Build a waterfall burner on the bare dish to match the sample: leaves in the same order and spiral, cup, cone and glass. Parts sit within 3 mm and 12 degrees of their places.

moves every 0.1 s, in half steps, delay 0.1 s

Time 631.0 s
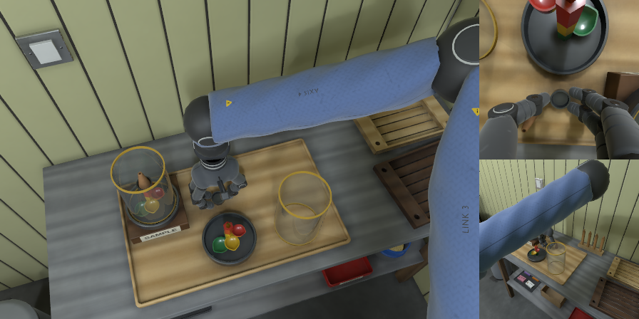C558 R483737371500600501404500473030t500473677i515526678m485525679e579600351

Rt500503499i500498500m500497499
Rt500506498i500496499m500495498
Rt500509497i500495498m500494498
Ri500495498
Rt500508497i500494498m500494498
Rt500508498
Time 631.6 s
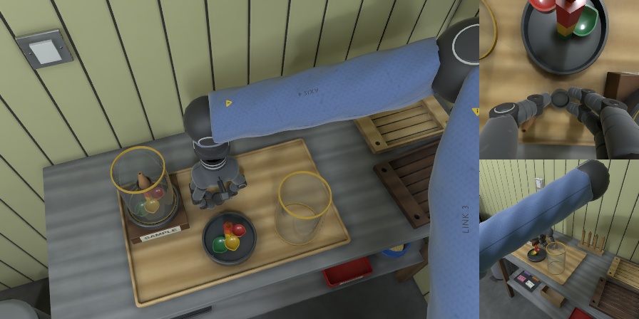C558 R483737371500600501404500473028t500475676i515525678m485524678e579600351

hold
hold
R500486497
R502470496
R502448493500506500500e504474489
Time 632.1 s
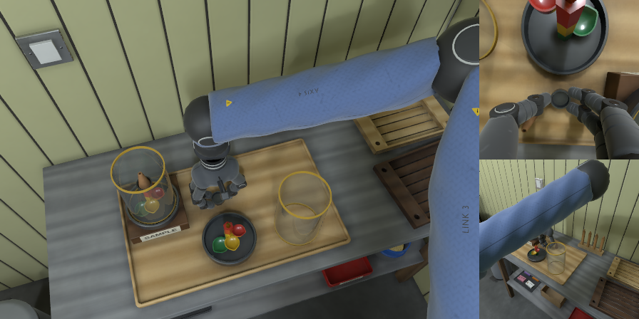C558 R483735371500600501404500473028t500475676i515525678m485524678e580599350

R505428486500512500500e512464483
R510408470500526500500e523458477
R515400448500538500500e536460475
R521406429500544500500e541464474
R527418414497544500500
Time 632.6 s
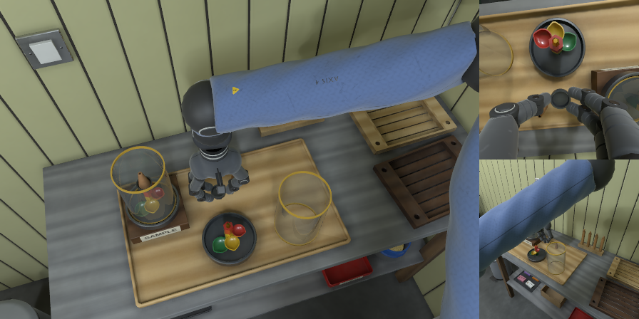C558 R485715363499600501400499494028t500475676i515525678m485524678e588588343

R527436414497538500500
R523458425497528500500
R516488442498518497500
R511510461
R505520481
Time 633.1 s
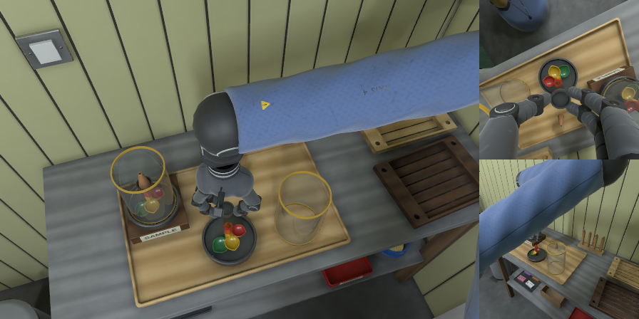C558 R491705345500600501402500520028t500475676i515525678m485524678e595585340

R502514493
R502508496
hold
hold
hold
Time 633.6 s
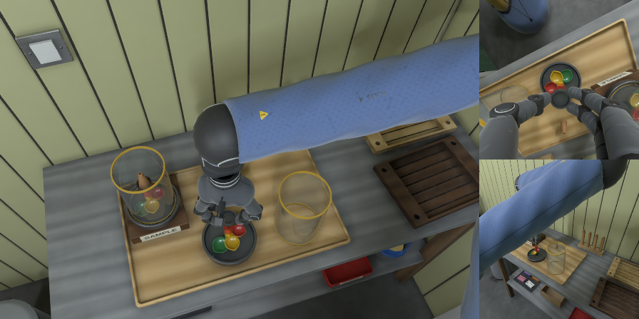C558 R491708343500600500402500520028t500475676i515525678m485524678e594586341

R500504497
R500512497501502502500
R500518497
R502518496
R502518496
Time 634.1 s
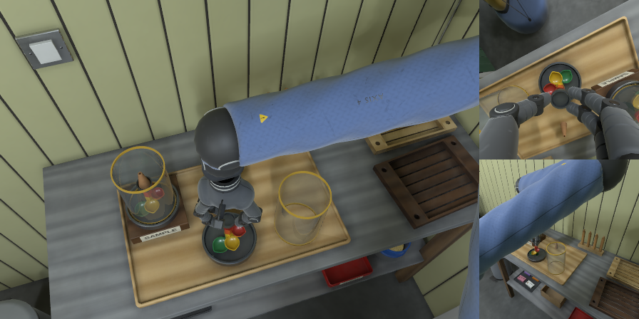C558 R491712343500600500402500521028t500475676i515525678m485524678e594589342

R500514497
hold
hold
hold
hold
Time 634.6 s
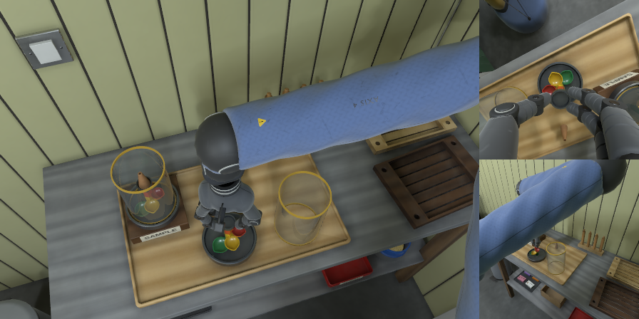C558 R491714343500600500402500521028t500475676i515525678m485524678e594590343

Rt500504499i500497499m500497499
Rt500501500i500499500m500499500
R502494499t500498500i500502500m500501500
R502492499t500497500i500503500m500503500
R502484496t500496500i500504500m500504500
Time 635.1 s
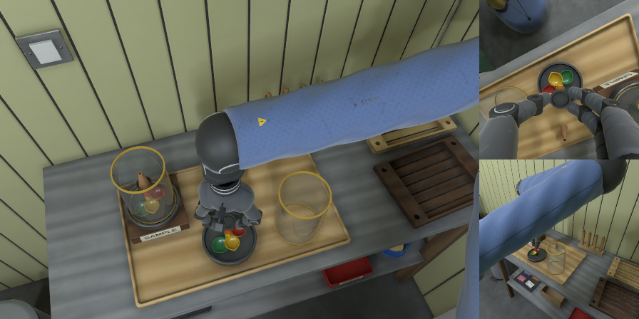C558 R491713343500600500402500521032t500472677i515527678m485525678e594590343

R502474499t500502500i500499500m500499500
R502456506t500506498i500496499m500495499
R503446520t500510498i500493499m500492499e509472483
R505460552t500501500i500501500m500500501e505478486
R506486586500502500500t500499500i500501500m500501500e497496500
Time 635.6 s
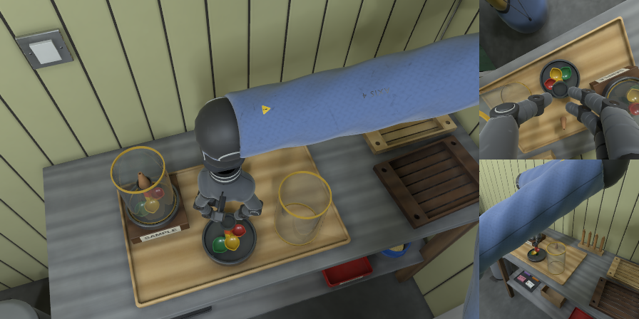C558 R491704349499600501402499521022t500478675i515524677m485522678e596584339

R507514611500504500500t500495501i500504501m500504500e489516511
R508534620500504500500t500499501i500498501m500501500e480526520
R509548614500504500500t500502500i500499500m500497500e475534524
R507550605503504500500t500501500i500498500m500499500
R506552574t500502500i500498500m500498500
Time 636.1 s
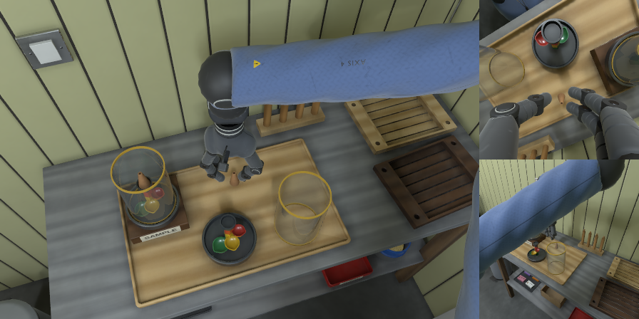C558 R493713378500600499403500524026t500476676i515525678m485523678e591590343

R505548546t500499500m500501500
R503536520
R501522504
R500508497
hold
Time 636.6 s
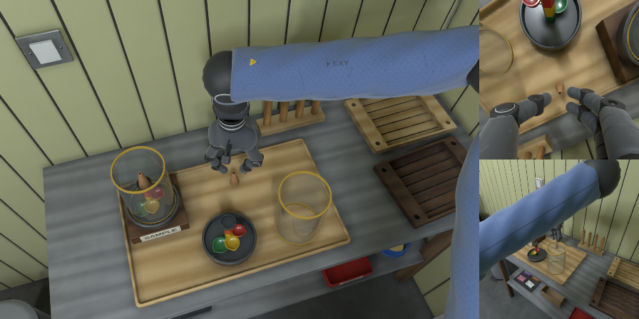C558 R493722385500600500403500525026t500475676i515524678m485524678e589595346

hold
R502506499
R502516499
R500532497
R500542497
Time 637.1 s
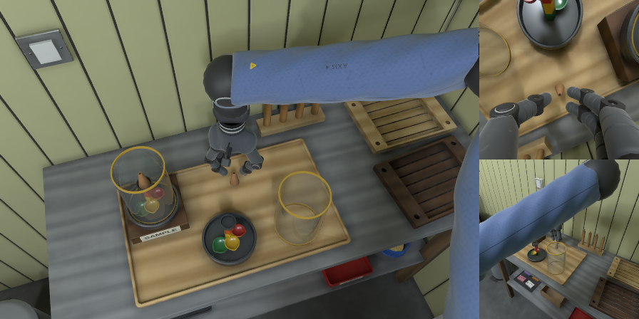C558 R493726385500600500403500525026t500475676i515524678m485524678e589598348

R503550498
R503548498500500500500t500503500i500497500m500497500
R502536499t500502500i500498500m500498500
R500520497t500502500i500497500m500497500
R500508497t500502500
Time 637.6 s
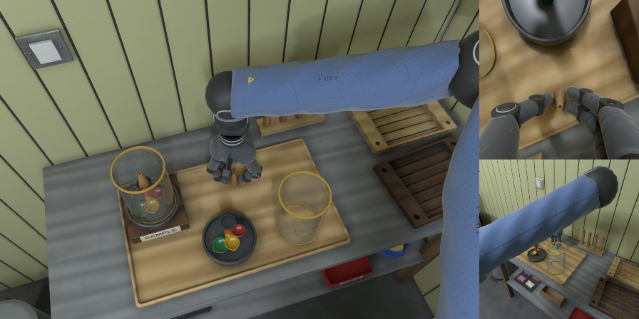C558 R493737385500600500403500525022t500477676i515521678m485522678e588604351

Rt500504499i500496499m500497499
Rt500501500i500499500m500499500
Rt500503500i500496500m500496500
Rt500503501i500496501
Ri500496500m500496500
Rt500504500i500495500m500496500
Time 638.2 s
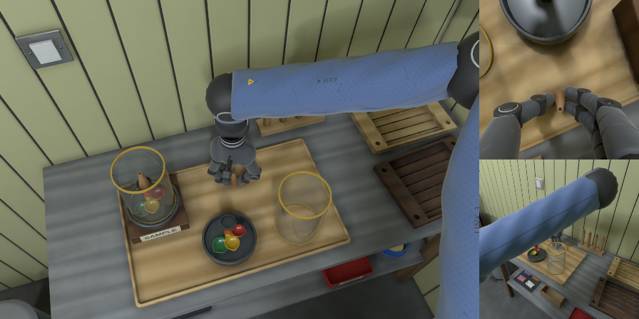C558 R493738385500600500403500525013t500482677i515516678m485517678e588605351

Rt500501500i500494500m500495500
Rm500501500
Rt500503499i500499499m500499499
Rt500506498i500499499m500497499
Rt500505498i500500499m500497499
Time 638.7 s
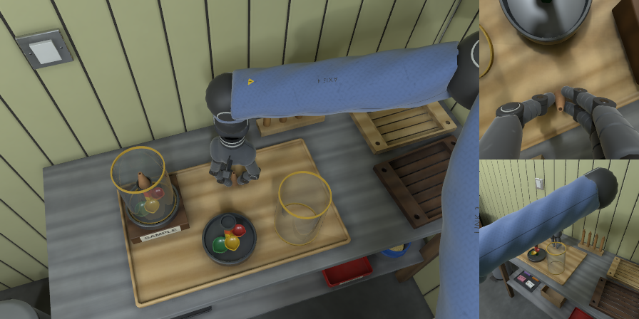C558 R493738385500600500403500525010t500483677i515514678m485516678e588605351

Ri500498499
hold
Rm500496499
hold
R502496496
R502490496t500504499
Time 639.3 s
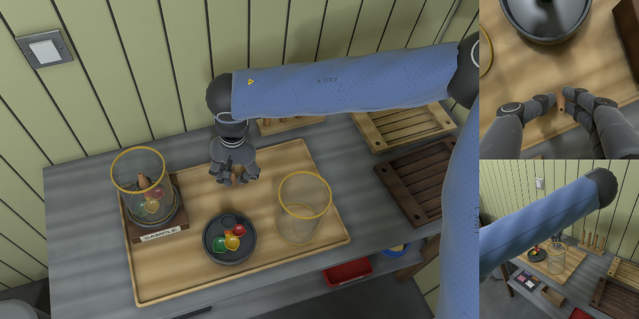C558 R493738385500600500403500525009t500483676i515514678m485516678e588605351

R500478497e494494499
R500462497e498482494
R501446492e500474490
R501430479i500497499
R499418463
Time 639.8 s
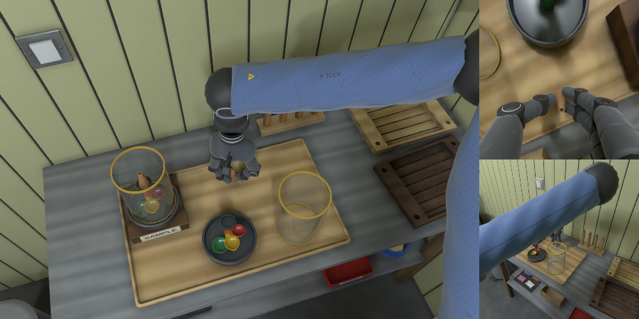C558 R493729384500600500403500525009t500483677i515514678m485516678e589598348

R497414440
R498416421499502498500t500505498m500495498
R494420404
R494428394e513464477
R495442398e510470480
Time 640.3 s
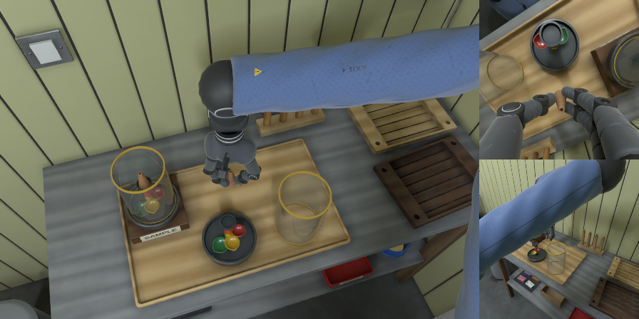C558 R492709365500600501403500526009t500483677i515513678m485516678e594586341

R497454407e502458476
R496468422e491448472
R497480437e490462480
R498500454e495494496
R499512473
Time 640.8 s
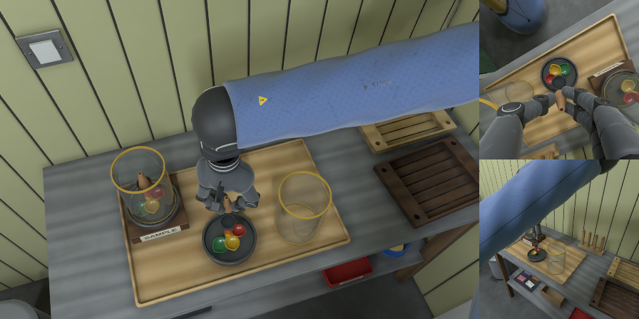C558 R491700345500600501403500525009t500483676i515513678m485516678e594576335

R500518487
R502514493
R501508494
hold
R500498497
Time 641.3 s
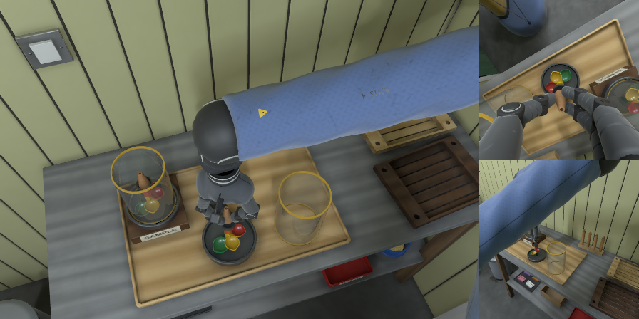C558 R490704343500600500403500525009t500483676i515513678m485516678e593578336

hold
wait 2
R503504498501500502500
R503510498502500503500
R505514496
R502514496
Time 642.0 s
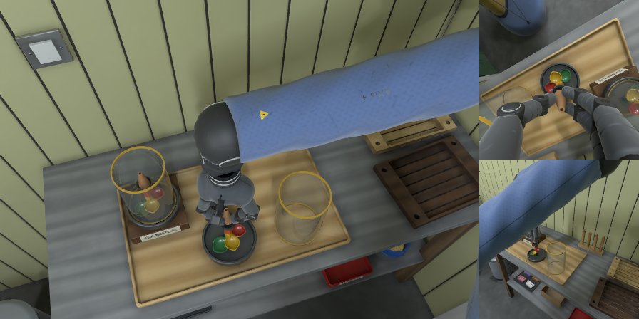C558 R491706343499600500403499525009t500483676i515513678m485516678e594580337

R500514497501500502500
R502512499
R503506498
hold
hold
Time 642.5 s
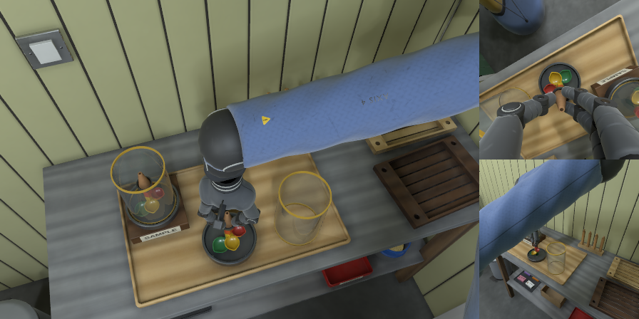C558 R491710343498600501403498525009t500483676i515513678m485516678e594582338

hold
Rt500502499i500499499m500498499
Rt500499500i500499500m500499500
Rt500498500i500502500m500502500
Rt500497500i500503500m500503500
Rt500497500i500505500m500504500
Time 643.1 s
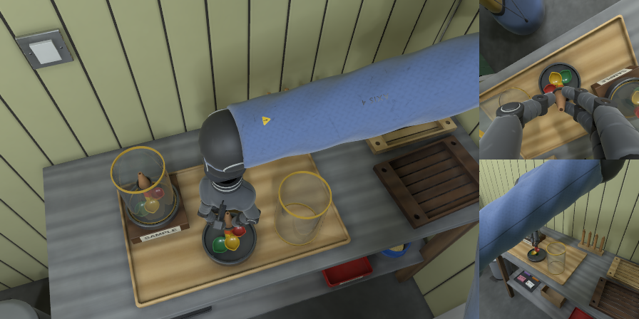C558 R491709343498600501403498525012t500482677i515514678m485517678e594582338

Rt500494500i500509500m500507500
Rm500505500
hold
hold
hold
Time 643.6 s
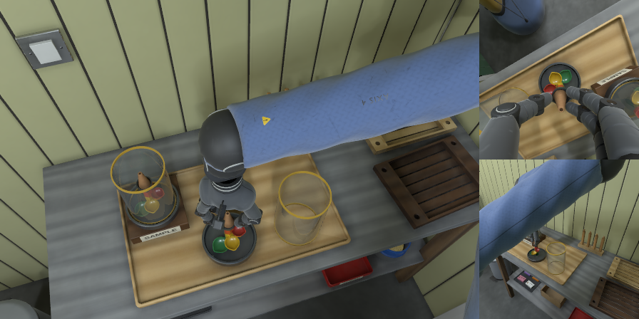C558 R491710343498600501403498525026t500475677i515523678m485523678e594582338

R500490497
R500478497
R504458499t500492500i500508500m500508500
R510432500t500483500i500517500m500516500
R532416506t500476500i500524500m500524500e540456460
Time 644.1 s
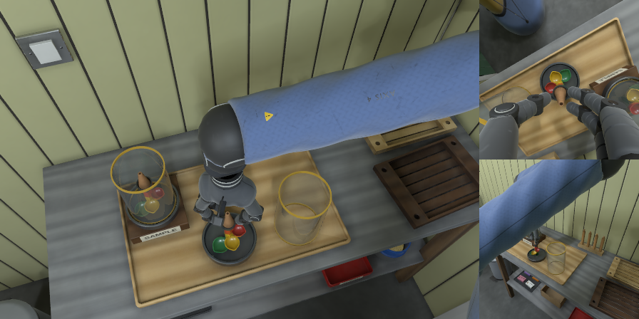C558 R492702343498600501403498525039t500469677i515530678m485530678e597578335

R564412514499500498500t500473500i500527500m500527500e563452444
R595424523t500473500i500528500m500528500e586460434
R616446527t500475500i500528500m500528500e595474433
R624468531498500497500t500474500i500524500m500525500e591482438
R623484532i500518499m500518499e579486442
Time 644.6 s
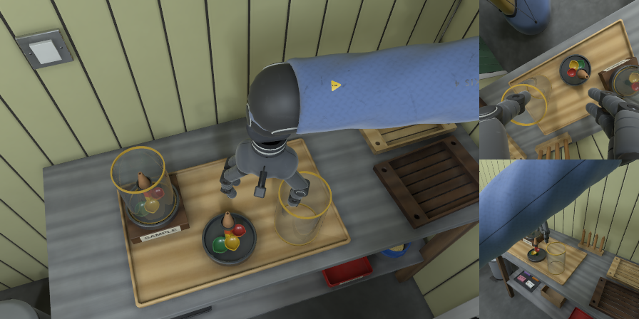C558 R515686349498600500403498525120t500429677i515571679m485571679e619568318

R605502525t500490499e560494454
R578520516t500496499e541504474
R544526509
R518524504t500499500
R503514500
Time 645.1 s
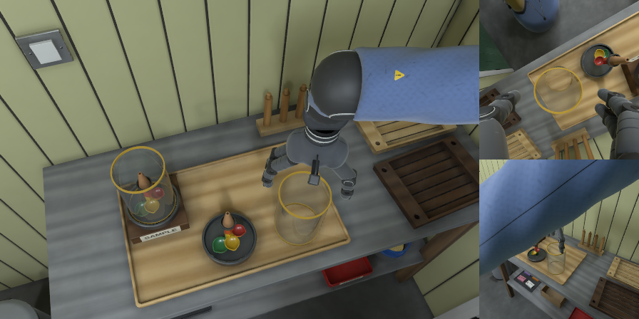C558 R533690354499600500403499525140t500418676i515580678m485580678e630569311

R498506497
hold
hold
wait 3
R499498498
hold
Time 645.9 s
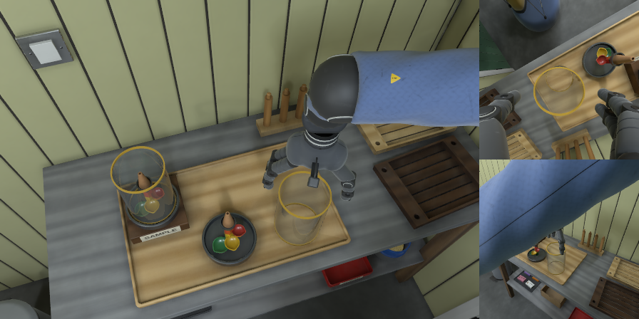C558 R533691354500600500403500525140t500418677i515580678m485580678e629569311

R499498498
hold
hold
R500506497
R500516497
R500532497
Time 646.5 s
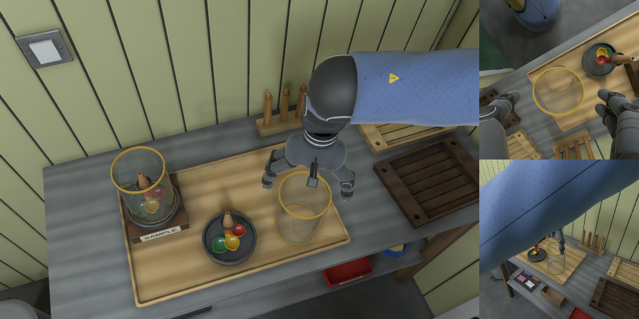C558 R533692354500600500403500525140t500418677i515580678m485580678e629570312

R500544497
R499554496
R498550497t500505500i500495500m500496500
R500538497m500495500
R500522497t500505500i500495500m500495500
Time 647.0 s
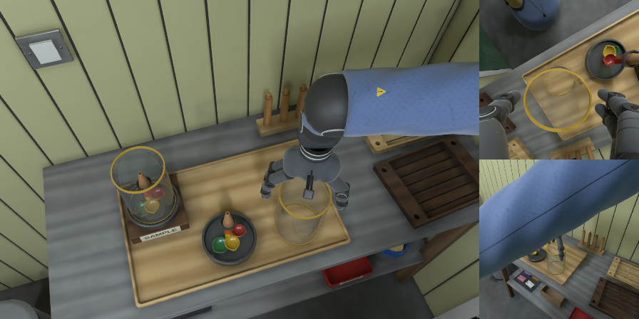C558 R532705354500600499403500525135t500420677i515578678m485578678e628576318

R500510497i500496500m500496500
Rt500502500
hold
Ri500497500m500497500
Rt500506501i500493501m500493501
Rt500503500i500494500m500495500
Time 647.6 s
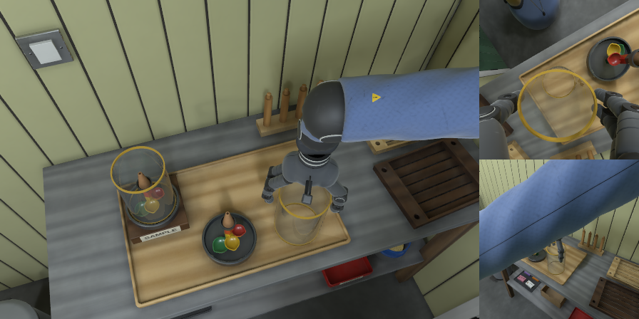C558 R532707354500600500403500525125t500425677i515572678m485572678e628577319

Rt500504500i500495500m500495500
Ri500496500m500496500
Rt500502500i500495500m500496500
Rt500498500i500495500m500495500
Ri500495500
Rt500501500i500499500m500500499
Rt500510500i500496500m500496500
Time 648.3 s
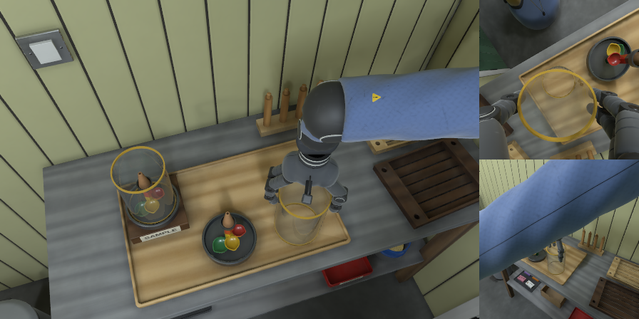C558 R532707354500600500403500525113t500428677i515563678m485564678e627577319

Rt500517501i500491501m500492501
Rt500520501i500487501m500487501
Rt500517501i500486501m500486501
Rt500518500i500484500m500484500
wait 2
R500486497
R500472497
R500448497
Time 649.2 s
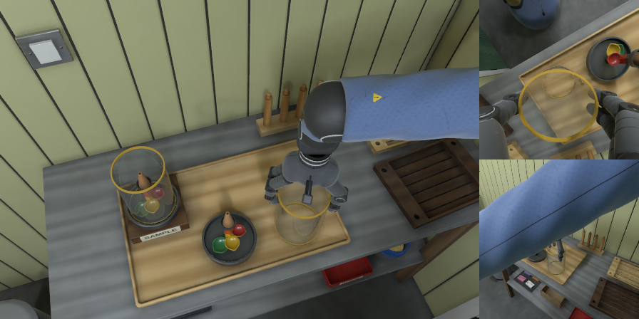C558 R532706354500600500403500525109t500432676i515563678m485563678e628576318

R496422495
R488396494
R476382491
R460380488e471450475
R444388483e457450483
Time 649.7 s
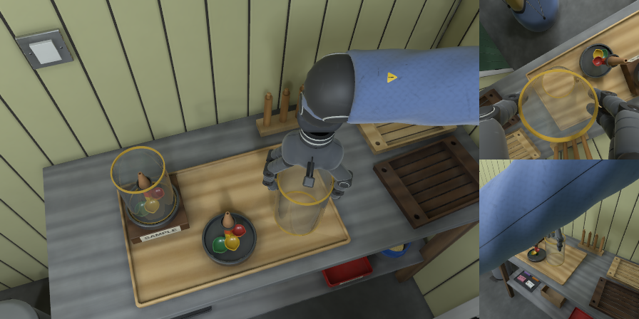C558 R529683353500600500403500525109t500432676i515563678m485563678e626565310

R423400478e442456497
R407414473e428462508
R394428470500500500500e417466516
R391442470e413470518
R400462471e419480522
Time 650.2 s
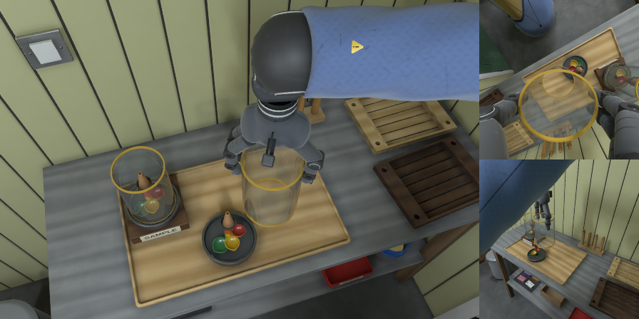C558 R506661347501600501403501525109t500432676i515563678m485563678e607554310

R413482476e430490523
R443508481e453508528
R470526490e475520529
R491528494e492522526
R500518497e499516518
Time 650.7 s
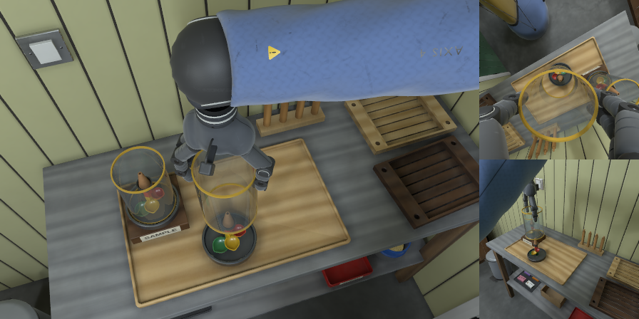C558 R490662343501600500403501525109t500432676i515563678m485563678e596554315

R502506496e500510510
hold
hold
hold
hold
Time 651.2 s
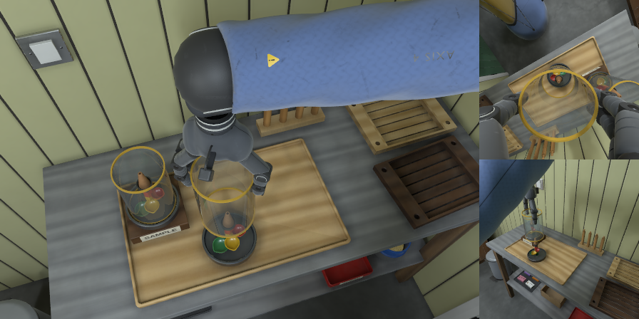C558 R489664343500600500403500525109t500432676i515563678m485563678e596554316

hold
hold
R502494496
R505494496
R505494496
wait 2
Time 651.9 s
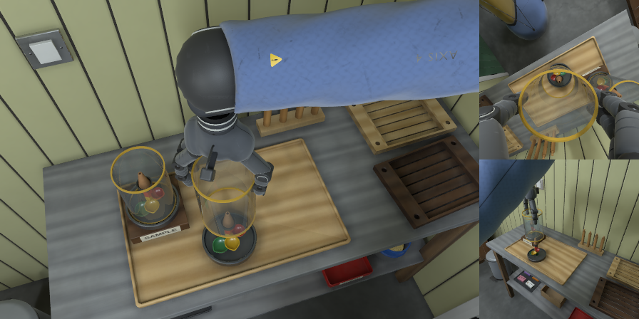C558 R490664343500600500403500525109t500432676i515563678m485563678e597554316

R500504497
R502514499
R502532499500500503500
R502548499
R502560499500500503500
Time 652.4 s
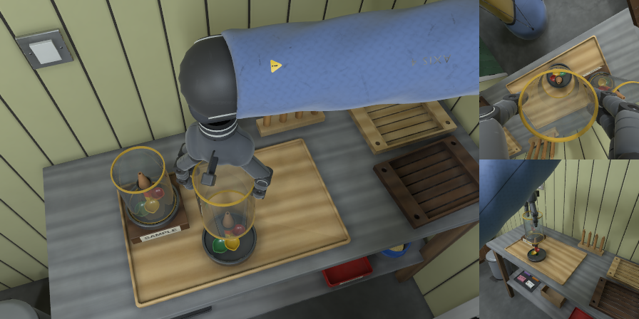C558 R490673343499600500403499525109t500432676i515563678m485563678e597559320

R502560499
R502562496
R502562496e492534532
R503562498e489532529
R503562498
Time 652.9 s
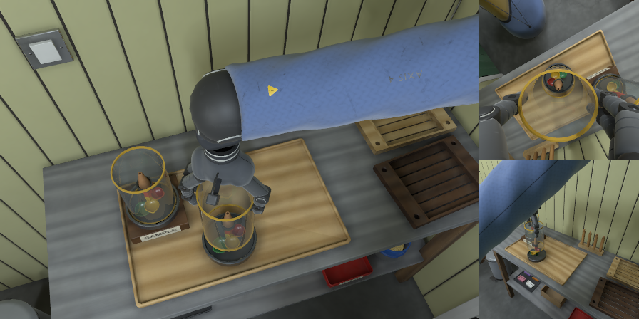C558 R490689343498600499403499525109t500432676i515563678m485563678e596568328

R503558498
R500550497
R500536497
R502524496
R503514498
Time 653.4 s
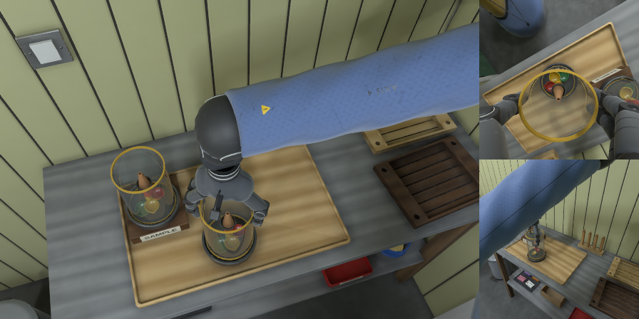C558 R490702343498600499403498526109t500432676i515563678m485563678e594575334

R502510496
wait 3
R502498499t500514501i500489500m500489500
Rt500505500i500496500m500496500
Rt500499500i500501500m500501500
Rt500498500i500502500m500502500
Rt500497500i500503500m500503500
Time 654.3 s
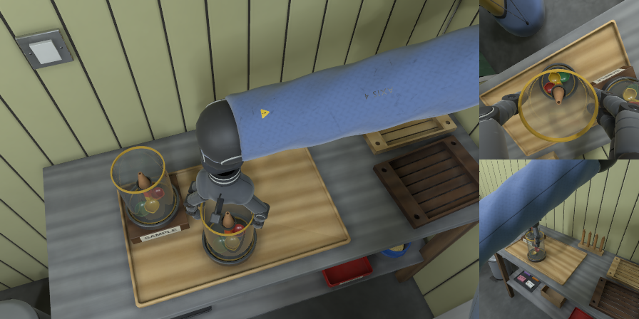C558 R490704343498600500403498526114t500429676i515565678m485566678e594576335

Rt500496500i500504500m500504500
Rt500492500i500510500m500509500
Rt500495500
Ri500506500
Rt500501500
hold
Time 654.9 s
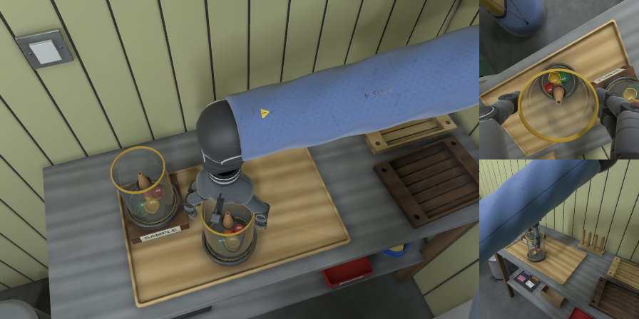C558 R490704343498600500403498526128t500424676i515574678m485574678e594576335

hold
R500496497t500497500i500503500m500503500
R500488497t500494500i500506500m500506500
R500478497
R502458496
R502438496e506468475
R502420496
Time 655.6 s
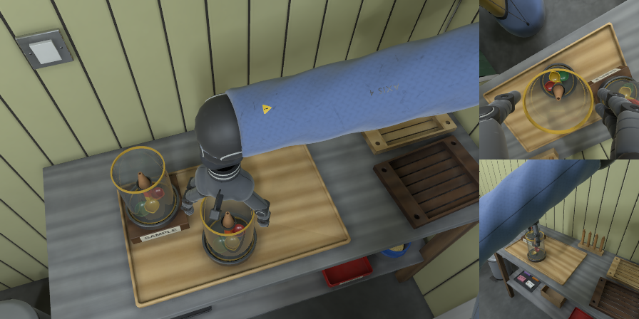C558 R490697343498600500403498526140t500418676i515580678m485580678e595572331

R500412497
R500418497
R502430499
R502450499
R500468497
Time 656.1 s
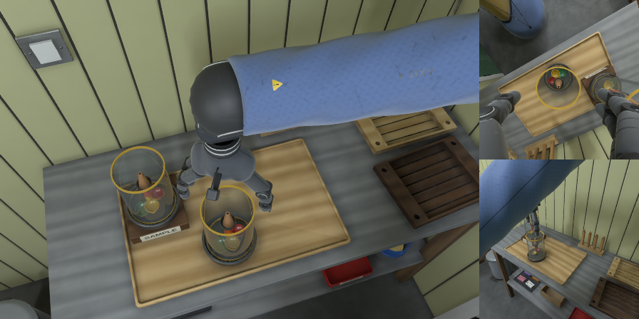C558 R490678343498600500403498525140t500418676i515580678m485580678e598563323

R500484497
hold
hold
hold
hold
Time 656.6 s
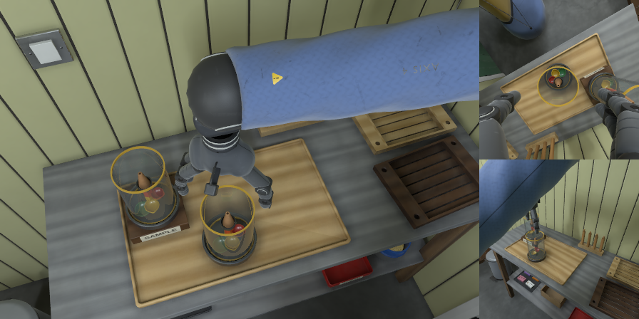C558 R490677343498600500403498525140t500418676i515580678m485580678e597562323

hold
hold
hold
hold
hold
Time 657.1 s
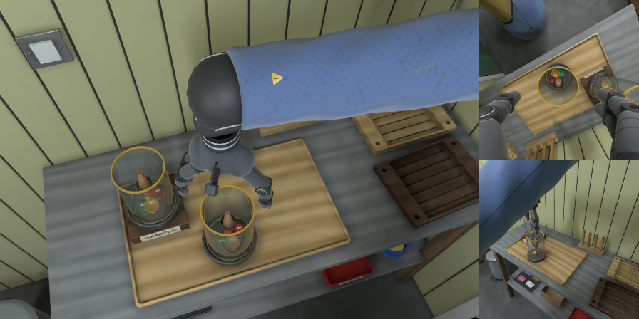C558 R490677343498600500403498525140t500418676i515580678m485580678e597562323

done
